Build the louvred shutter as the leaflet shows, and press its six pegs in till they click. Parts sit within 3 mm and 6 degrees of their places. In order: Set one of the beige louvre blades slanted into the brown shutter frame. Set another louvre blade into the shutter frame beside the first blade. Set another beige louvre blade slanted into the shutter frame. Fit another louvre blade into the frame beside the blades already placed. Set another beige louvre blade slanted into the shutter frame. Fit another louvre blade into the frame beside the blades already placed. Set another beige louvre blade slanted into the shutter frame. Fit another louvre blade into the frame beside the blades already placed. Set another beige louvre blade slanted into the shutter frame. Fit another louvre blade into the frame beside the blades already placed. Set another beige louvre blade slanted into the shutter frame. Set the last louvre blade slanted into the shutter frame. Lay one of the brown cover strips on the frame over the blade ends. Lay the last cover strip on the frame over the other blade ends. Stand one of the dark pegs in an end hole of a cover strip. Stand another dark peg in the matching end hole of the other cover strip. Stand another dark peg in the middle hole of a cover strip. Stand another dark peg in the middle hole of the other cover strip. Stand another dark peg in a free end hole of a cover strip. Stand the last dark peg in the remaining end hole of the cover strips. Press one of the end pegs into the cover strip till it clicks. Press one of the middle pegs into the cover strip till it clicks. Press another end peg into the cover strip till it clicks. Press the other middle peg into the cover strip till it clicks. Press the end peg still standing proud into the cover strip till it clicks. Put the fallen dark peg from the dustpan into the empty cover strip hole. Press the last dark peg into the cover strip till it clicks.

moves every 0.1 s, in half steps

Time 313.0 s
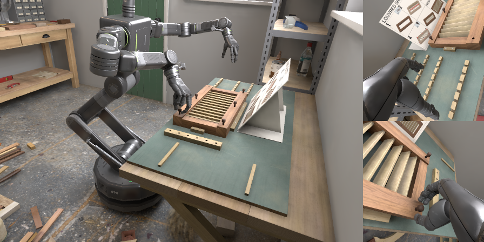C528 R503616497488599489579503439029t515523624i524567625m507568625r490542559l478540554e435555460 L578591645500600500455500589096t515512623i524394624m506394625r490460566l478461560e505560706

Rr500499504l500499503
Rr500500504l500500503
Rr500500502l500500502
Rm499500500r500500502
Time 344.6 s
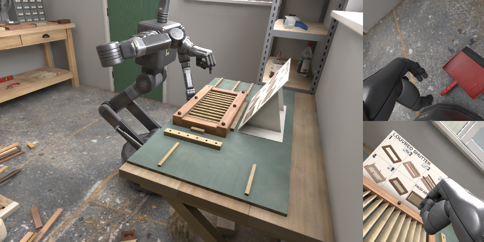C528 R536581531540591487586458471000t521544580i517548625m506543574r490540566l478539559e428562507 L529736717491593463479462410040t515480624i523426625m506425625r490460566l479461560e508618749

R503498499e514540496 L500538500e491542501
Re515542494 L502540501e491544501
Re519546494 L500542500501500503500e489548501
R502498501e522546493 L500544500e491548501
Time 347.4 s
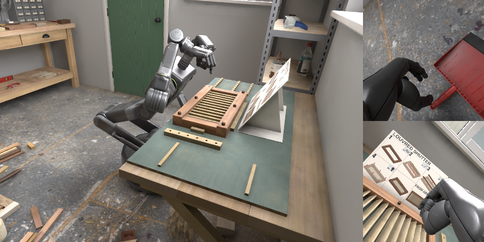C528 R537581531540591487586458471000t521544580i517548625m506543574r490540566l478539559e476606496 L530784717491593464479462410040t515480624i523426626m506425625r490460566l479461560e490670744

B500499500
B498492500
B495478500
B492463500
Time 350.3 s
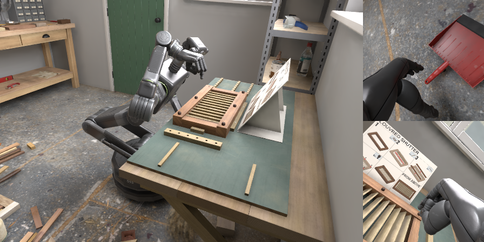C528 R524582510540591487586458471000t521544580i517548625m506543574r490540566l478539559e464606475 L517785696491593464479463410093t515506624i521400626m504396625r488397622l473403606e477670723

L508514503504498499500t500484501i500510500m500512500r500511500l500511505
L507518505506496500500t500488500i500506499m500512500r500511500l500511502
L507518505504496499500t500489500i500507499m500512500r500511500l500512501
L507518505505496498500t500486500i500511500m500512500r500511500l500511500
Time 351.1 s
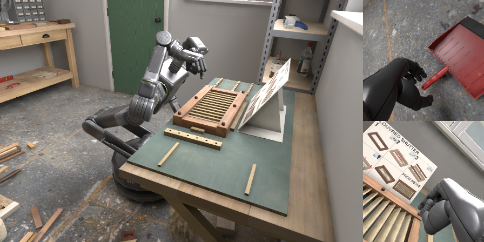C528 R524582510540591487586458471000t521544580i517548625m506543574r490540566l478539559e464606475 L521792698494595470483469406041t515481625i521426626m504424625r488425622l473424610e478678717

L507518505m500501500r500503500
L508518503504498499500t501485497i500507499m500506499
L509516503504496499500t500498500i500502500m499500500
L509516503507496498500t500502500m499501500
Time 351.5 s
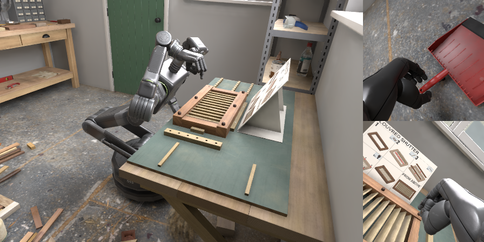C528 R524582510540591487586458471000t521544580i517548625m506543574r490540566l478539559e464606475 L522796699495596473485473405028t515472623i521430625m504428625r488427622l473425610e479682714

L509518505
L507518505504498499500
L508518503504496499500
L508518503507496498500t500501500e513516486
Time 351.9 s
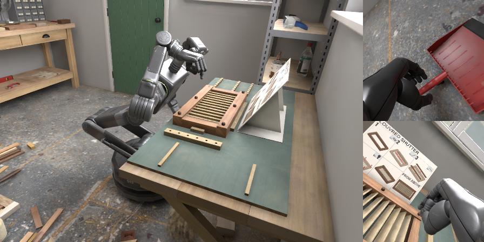C528 R524582510540591487586458471000t521544580i517548625m506543574r490540566l478539559e464606475 L524800700496597477487477404035t515478624i521428626m504428625r488427622l473425610e480685710

L509516505507496498500e515516486
L509516505e512516485
L509518505504498499500e508516482
L507518505504496499500
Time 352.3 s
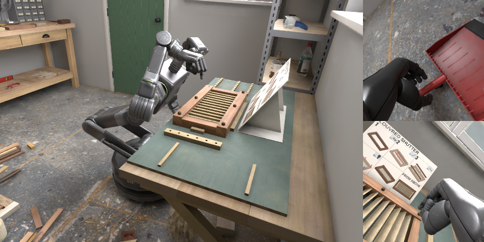C528 R524582510540591487586458471000t521544580i517548625m506543574r490540566l478539559e464606475 L526804701497598481489481403036t515479624i521428626m504428625r488427622l473425610e483689707

L508516503504496499500
L509516503505496498500
L509518503505498498500
L507518505506498500500
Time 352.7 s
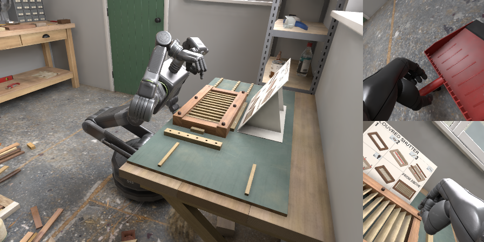C528 R524582510540591487586458471000t521544580i517548625m506543574r490540566l478539559e464606475 L528808702499599484491484402036t515479624i521428626m504428625r488427622l473425610e485692703

L507514505504498499500
hold
hold
L500498500
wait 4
L499500502
hold
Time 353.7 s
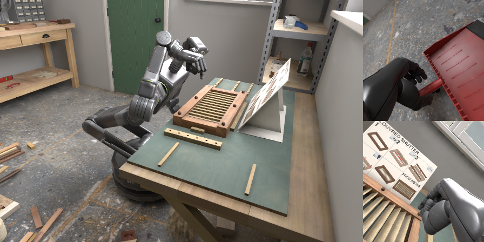C528 R524582510540591487586458471000t521544580i517548625m506543574r490540566l478539559e464606475 L529810702499599486491486401036t515479624i521428626m504428625r488427622l473425610e486694701

hold
L500498500
hold
Lt500498500i500503500m500502500r500503500l500501500
L500504500504500499500t501497500m500501500l500503500
L498508499506500500500t501486497i500508498m501503499
L499514497509502499500t500499500i500501500m501500500
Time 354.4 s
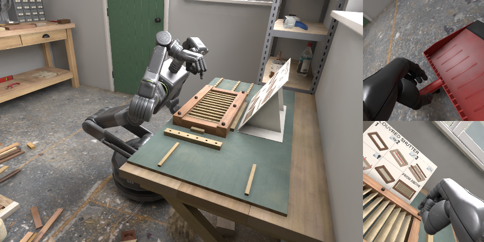C528 R524582510540591487586458471000t521544580i517548625m506543574r490540566l478539559e464606475 L529811702499599488491488401028t515474624i521432625m504429625r488430622l473427610e487695699

L499516497511502499500t501491498i500505499m500503500
L499522497509502499500t499505502i500497501m500501501
L498526499506500500500t500504501
L499530497
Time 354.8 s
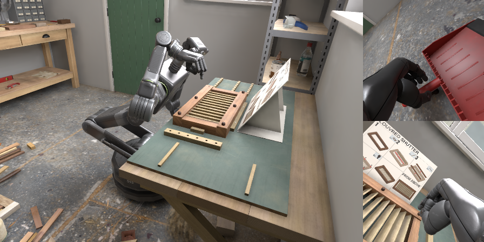C528 R524582510540591487586458471000t521544580i517548625m506543574r490540566l478539559e464606475 L529814702499600494490494401024t515472624i521433625m504431625r488430622l473428610e490698693

L501532498
L501534498t500501500
L500534500
L499532496
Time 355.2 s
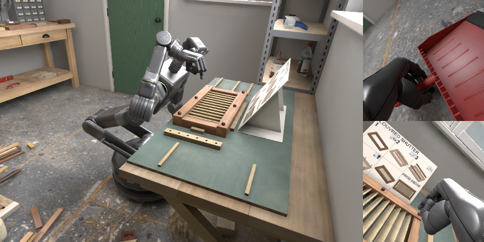C528 R524582510540591487586458471000t521544580i517548625m506543574r490540566l478539559e464606475 L529823702499600494490494401029t515475624i521431626m504431625r488430622l473428610e496702686

L499526496
L499520496
L498514499
hold
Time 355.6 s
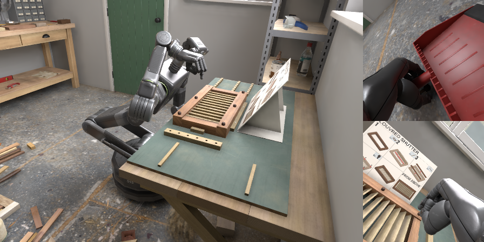C528 R524582510540591487586458471000t521544580i517548625m506543574r490540566l478539559e464606475 L528827701499600494490494401029t515476624i521431626m504431625r488430622l473428610e503704679

hold
hold
L500502500t500495500i500506500m500505500r500506500l500504500
L500504500
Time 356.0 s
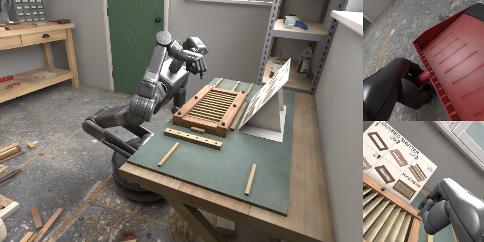C528 R524582510540591487586458471000t521544580i517548625m506543574r490540566l478539559e464606475 L528828701499600495490495401027t515475624i521432626m504432626r488431622l472429610e504704678

Li500506500m500505500r500506500l500505500
L500500500t500496500i500506500m500505500r500506500l500505500
L500500500i500506500m500505500r500506500l500506500
Lt500496500i500506500m500506500r500506500l500506500
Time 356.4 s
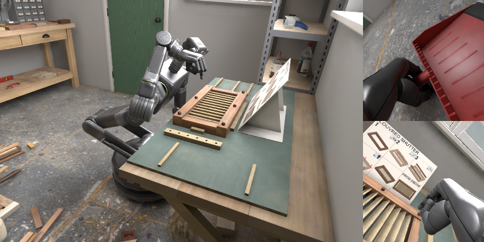C528 R524582510540591487586458471000t521544580i517548625m506543574r490540566l478539559e464606475 L528828701499600495490495401015t515469624i521440626m504439626r488440622l472435610e505704677

Lt500496500i500507499m500506499r500506500l500506500
Lt500501500i500503499m500506500r500506500l500506500
Lm500505500r500506499l500506500
Lt500495499i499504499m500499500l500507500
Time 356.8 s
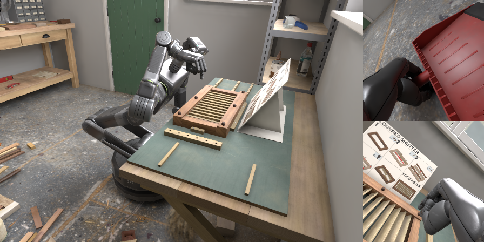C528 R524582510540591487586458471000t521544580i517548625m506543574r490540566l478539559e464606475 L528828701499600495490495401011t515471625i521443626m504445626r488447622l472442610e505704677

Lt500489498i499505499m500499499l501502499
Li500506499r500501500l501503499
L499500497501500498500t501490497m500501499l502503499
Li500506498m500502499l501501500
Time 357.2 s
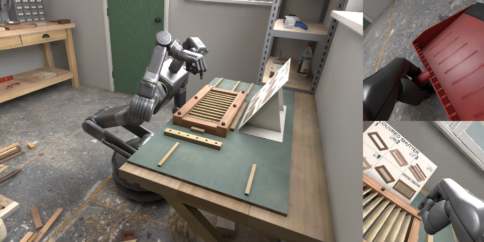C528 R524582510540591487586458471000t521544580i517548625m506543574r490540566l478539559e464606475 L528828701499600495490495401010t515468625i521443626m504444625r488449622l472444610e505704677

L501500496500500500500l501501500
Lt501491498
hold
hold
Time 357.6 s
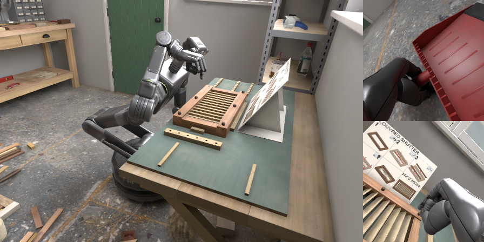C528 R524582510540591487586458471000t521544580i517548625m506543574r490540566l478539559e464606475 L528828701499600495490495401010t515468625i522443626m504444625r488449622l472444610e505704677

L501496498
L501492498
L501490498
L501490498
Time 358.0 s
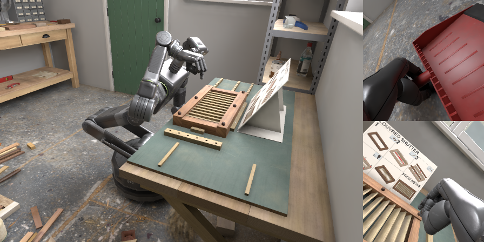C528 R525582510540591487586458471000t521544580i517548625m506543574r490540566l478539559e464606475 L528827701500600495490495401009t515468625i522442626m504444625r488449622l472442610e502704679

L501492498t501492498m500501500r500501499l500504499
hold
L501496496
hold
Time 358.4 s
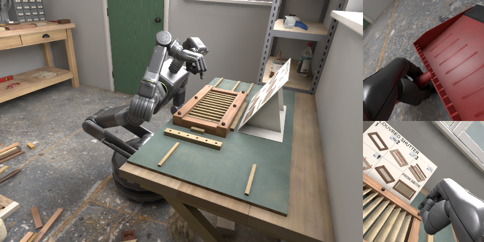C528 R524582510540591487586458471000t521544580i517548625m506543574r490540566l478539559e464606475 L528827702500600494489494401010t515468625i522442626m504444625r488449621l471442611e501704680

Ll502505498
L495496496
L484496497
L475496500499498502500
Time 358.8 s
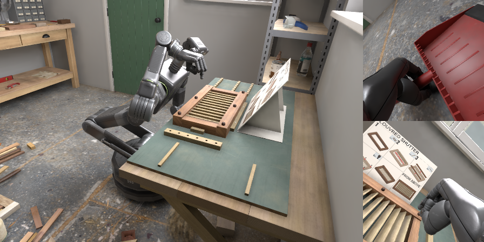C528 R524582510540591487586458471000t521544580i517548625m506543574r490540566l478539559e464606475 L527827702500600494489494401010t515467625i522442626m504444625r488450621l473442610e500704681

L468496500497498501500t500493498r500499500l500504499
L469498498
L469498498497498501500
L471498498
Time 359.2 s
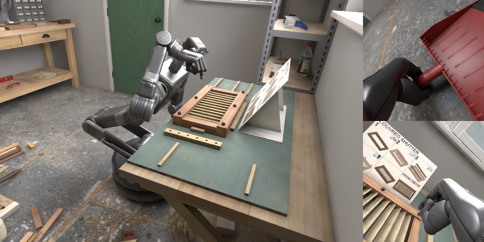C528 R524582510540591487586458471000t521544580i517548625m506543574r490540566l478539559e464606475 L521827702500600492489492401010t515468625i522442626m504444625r488449621l473443610e496703683

L468498502497498501500m500502499l498503499
L464498500
L463498502498500499500l500501500
L463498504498500499500
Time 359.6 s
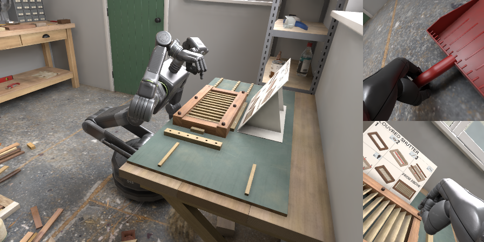C528 R524582510540591487586458471000t521544580i517548625m506543574r490540566l478539559e464606475 L514826702499600491490491401009t515468625i522442626m504444625r488449621l472446609e491702684

L463498504497500501500
L463498504497500501500
L463498504496500501500
L463498504e485492512
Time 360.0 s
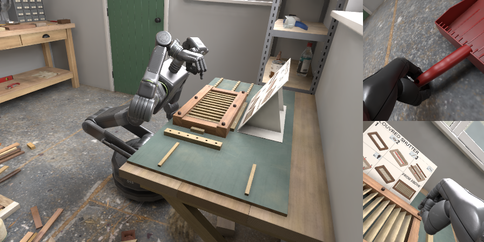C528 R524582510540591487586458471000t521544580i517548625m506543574r490540566l478539559e464606475 L507826703499599489490489401010t515468625i522442626m504444625r488449621l473446609e487700686

L465498505
L465498505498500499500
L463498504496500501500
L466490505494500500500e466486514
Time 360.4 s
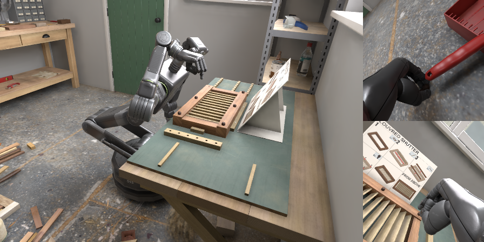C528 R524582510540591487586458471000t521544580i517548625m506543574r490540566l478539559e464606475 L498826703498599487490487401010t515468625i522442626m504444625r488449621l473446609e484699687

L477474511491500501500e455474531
L488462515491500501500e454464548
L498456518491500501500
L499456516489500501500
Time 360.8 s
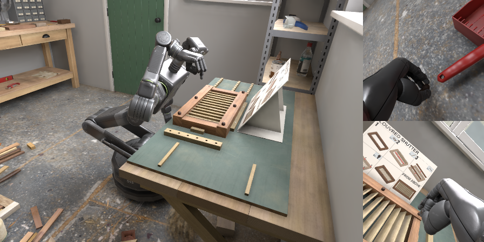C528 R524582510540591487586458471000t521544580i517548625m506543574r490540566l478539559e464606475 L496818706498598481490481402010t515468625i522442626m504444625r488449621l473446609e475693696

L500456517489500501500
L499458516489500501500
L499458515489500501500
L501468511492500499500
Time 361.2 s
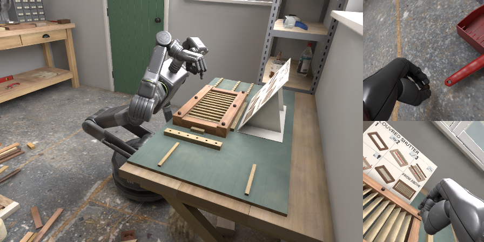C528 R524582510540591487586458471000t521544580i517548625m506543574r490540566l478539559e464606475 L496809709497596474490473404010t515468625i522442626m504444625r488449621l473446609e471684707

L501484504
Lt502492498
hold
L499500502
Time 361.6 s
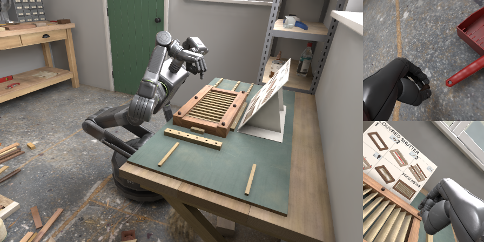C528 R524582510540591487586458471000t521544580i517548625m506543574r490540566l478539559e464606475 L496808709497596473490473404009t515468625i522442626m504444625r488449621l473446609e470682708

R497496501 Lt501494498i499506498r500499501
R495488502 L503494499e497496497
R492478504499500497500e501484503 L507484498e484488486
R492466504e497474503 L507472498499500497500t501494499r500501500e475480474
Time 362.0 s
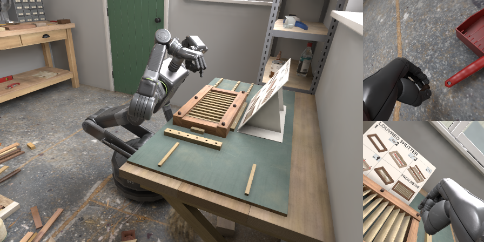C528 R524579510541590487586457471000t521544580i517548625m506543574r490540566l478539559e464605475 L497806709498596473490472404010t515468624i521443626m504444625r487448622l473446609e469681708

R494458504e488464504 L505464498e473472469
R494450504e483452505 L503454499e474464472
R497444503500500500500e485450507 L501448498e472458476
R497442501e489448507 L500444500e471456479
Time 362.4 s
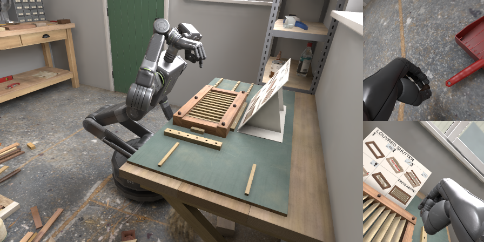C528 R523569511541590487586457472000t521544580i517548625m506543574r490540566l478539559e462595476 L498798709499596472490472404010t515469625i521443626m504444625r487449622l473446609e463674702

R499448502e485452507 L502448501e477458481
R499454502e481456506 L500454500e484462484
R499458502e477458507 L499460502e491464484
R500456500e477458505 L500460500e491464484
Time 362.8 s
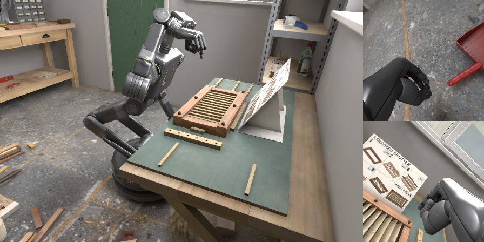C528 R522558511541590487586457472000t521544580i517548625m506543574r490540566l478539559e458585478 L498787709499596472490472404010t515469625i521443626m504444625r487449622l473446609e459665699

R502458501e477458505 L500460500e492464487
R502460501e479460505 L500460500e494464487
R502460501e481458506 L498458499e492462487
R502456501e483456507 L500454500e489460488
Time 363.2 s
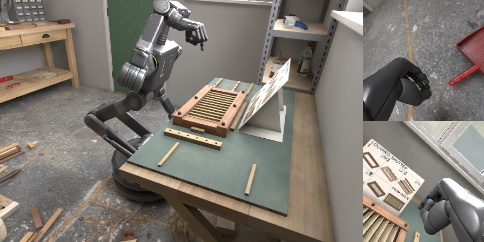C528 R522550511541590487586457472000t521544580i517548625m506543574r490540566l478539559e454576479 L498778709499596472490472404010t515469625i521443626m504444625r487449622l473446609e458658696

R502458501e483456507 L497458501e491462489
R504460501e483460505 L499462502e496464488
R504460501e487460506 L499460502t500493498r500501500e495462490
R504458501e487458506 L497456501e493460489
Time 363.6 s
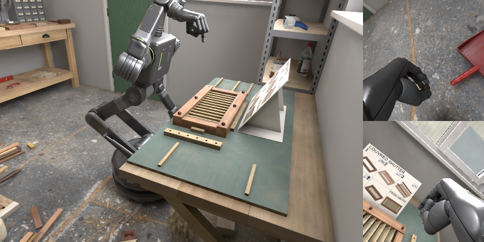C528 R523541511541590487586457472000t521544580i517548625m506543574r490540566l478539559e451567480 L498769709499596472490472404010t515468625i521443626m504444625r487449622l473446609e456650694

R504458501e485456506 L497456501e494460487
R504458499e487456506 L497458501e494462487
R504460499e490458505 L497460501e496462488
R504460499e492458506 L496458501e494462487
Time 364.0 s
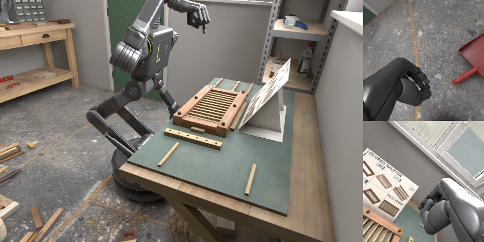C528 R523533510541590487586457472000t521544580i517548625m506543574r490540566l478539559e449558482 L497761709499596472490472404010t515468625i521443626m504444625r487449622l473446609e455642691

R504460501e492458506 L497458501e496462486
R506462500e492458506 L497458501501500503500e496462486
R506464500499500502500e492460506 L498462499r500501500e501464484
R506474500e486464504 L497470501e511468481
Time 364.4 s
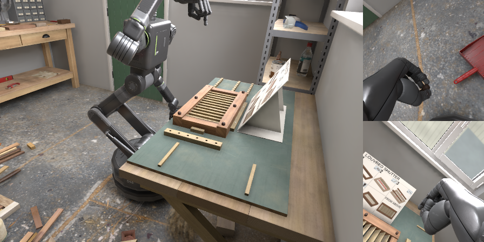C528 R523525510541590487586457472000t521544580i517548625m506543574r490540566l478539559e447550483 L496753709498596473490472404010t515468625i521443626m504444625r487450622l473446609e454634688

R506482500e490476503 L499480502e510478482
R506494500502500501500 L498492499e505492485
hold
L502498501t500492498
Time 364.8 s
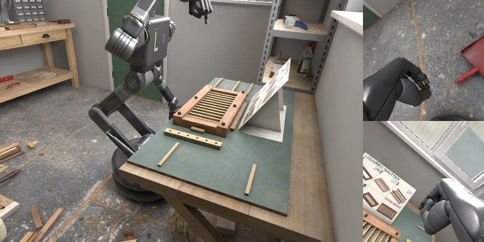C528 R524524510540591488586458471000t521544580i517548625m506543574r490540566l478539559e446547483 L496751709498596473490473404010t515468625i521443626m504444625r487450622l473446609e456631685

hold
hold
hold
L511474510499510502500
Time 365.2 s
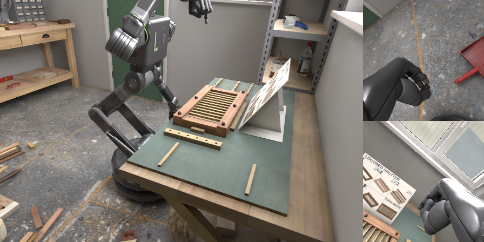C528 R524524510540591487586458471000t521544580i517548625m506543574r490540566l478539559e446547483 L496751709497596473490472404010t515468625i521443626m504444625r487450622l473446609e456631685

L523450519499520502500
L531428526497530501500e455464573
R502498501 L536418525495534502500
L537410528495538502500
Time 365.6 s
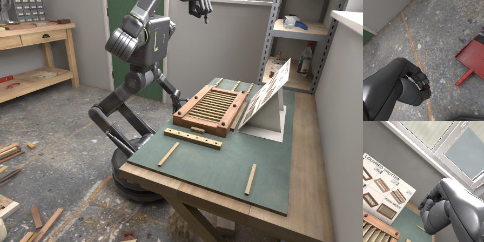C528 R524524510540591487586458471000t521544580i517548625m506543574r490540566l478539559e446546483 L502735715490596473470471409010t515468625i521443626m504444625r487450622l473446609e447625698

L538412524495536502500
L538410524496538501500
L538408524496538501500
L535406521497536501500
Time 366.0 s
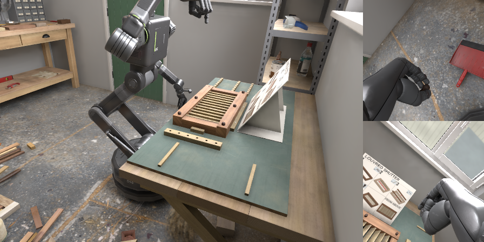C528 R524524510540591487586458471000t521544580i517548625m506543574r490540566l478539559e446547483 L509717720482595474447468421010t515468625i521443626m504444625r487450622l473446609e444614715

L534406518498536499500
L531406515498536499500
L530406512498536499500
L531404509499534497500
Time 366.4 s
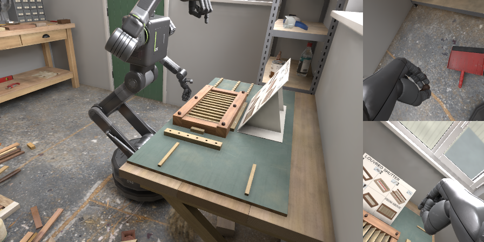C528 R524524510540591487586458471000t521544580i517548625m506543574r490540566l478539559e446547483 L514699722477595478431468435010t515468625i521443626m504444625r487450622l473446609e445600730

L530402506501534498500e520416564
L527402503501534496500e519416555
L524404498501534496500e501432534
L523404495499534496500e479454512
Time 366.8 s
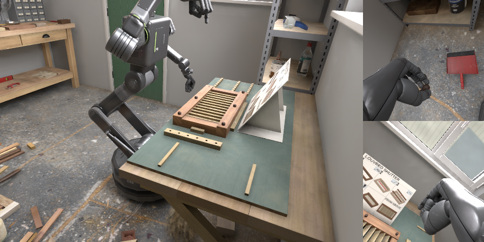C528 R524524510540591487586458471000t521544580i517548625m506543574r490540566l478539559e446547483 L520677723475596486414471457010t515468625i521443626m504444625r487450622l473446609e448584741

L522402497501534496500e471472498
L522404497502534494500e469484491
L525402496502534494500e472494488
L523402493502532494500e476504485
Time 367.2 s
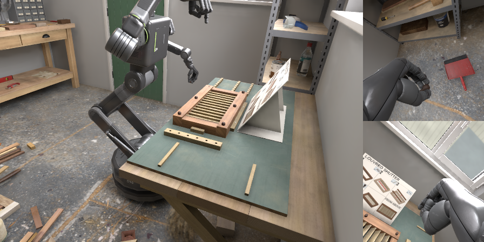C528 R524524510540591487586458471000t521544580i517548625m506543574r490540566l478539559e446547483 L525656722476597493405475479010t515468625i521443626m504444625r487450622l473446609e442579740

L525402490502532494500e482516483
L527406484499532496500e495532483
L527408478499530496500e505542485
L529408472500530494500e522550486
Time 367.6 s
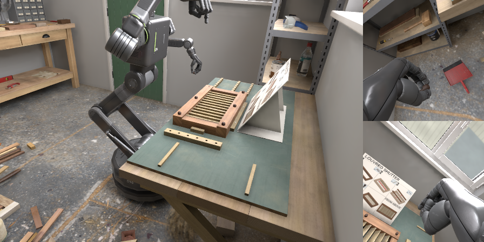C528 R524524510540591487586458471000t521544580i517548625m506543574r490540566l478539559e446547483 L530637719479598499402479501010t515468625i521443626m504444625r487450622l473446609e440585736

L530410468500528494500e540556488
L533412465499528496500e554544502
L533416461499526496500e563512520
L535418455499526496500
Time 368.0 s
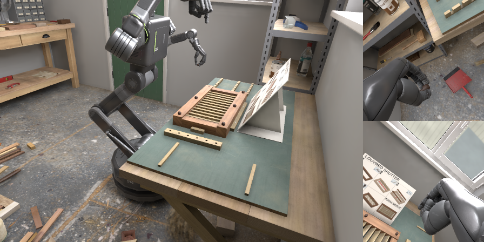C528 R524524510540591487586458471000t521544580i517548625m506543574r490540566l478539559e446546483 L537619711484599503403483520010t515468625i521443626m504444625r487450622l473446609e450593737

L536420451498524495500
L534422450498522493500
L532428450498520495500
L532430450498520495500
